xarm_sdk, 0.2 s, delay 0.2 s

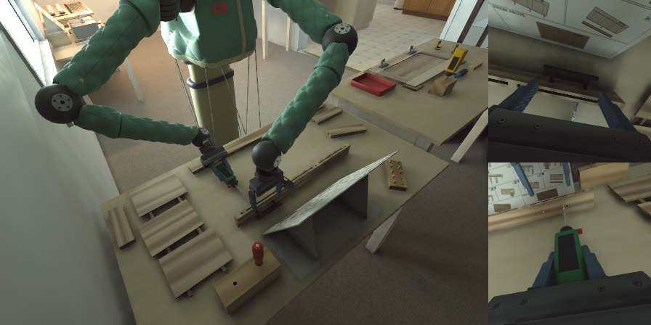R 508 -311 41, 90 2 -44, 2 -100 0, 42. L 735 -276 84, -1 0 -100, 2 -100 0, 104. Base. Camera 1155 -610 782, -62 38 -69, 57 82 -7
right.set_servo_cartesian([508.2, -311.1, 40.5, -179.5, -63.9, 0.9])
right.set_gripper_position(323)
left.set_servo_cartesian([735.4, -275.7, 84.3, 180.0, 0.3, 1.4])
left.set_gripper_position(801)
base.move(0.0, 0.0, 0.0)

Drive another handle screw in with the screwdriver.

right.set_servo_cartesian([508.1, -311.2, 41.2, -179.4, -64.0, 0.8])
right.set_gripper_position(245)
left.set_servo_cartesian([735.4, -276.6, 74.4, 180.0, 0.3, 1.4])
base.move(0.0, 0.1, 0.0)
